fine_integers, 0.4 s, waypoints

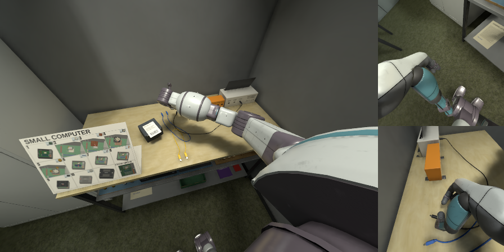R 800 -338 860, 59 -3 -81, -51 -79 -34, 13, tips 24 35 133, 26 82 135, 9 54 93. L 138 238 651, -18 -44 -88, -40 -79 47, 119, tips 21 14 152, 30 -130 154, 6 -130 154. Base. Head -31 49. Camera 149 -39 1496, 56 -33 -76, -51 -86 0
80022,-33765,86003,-26818,9267,-8855,1317,2393,3452,13323,2568,8188,13543,883,5429,9288,13777,23805,65087,25824,-5994,-1063,11900,2142,1354,15193,2992,-12961,15359,578,-13012,15448,0,0,0,-5350,8558

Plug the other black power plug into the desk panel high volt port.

81162,-31603,85370,-26707,9272,-8876,1332,2397,3377,13292,2590,8160,13540,884,5439,9266,13800,23796,65112,25818,-5993,-1044,11900,2136,1348,15195,2993,-12954,15362,578,-13005,15450,16,-6,1,-5348,8558
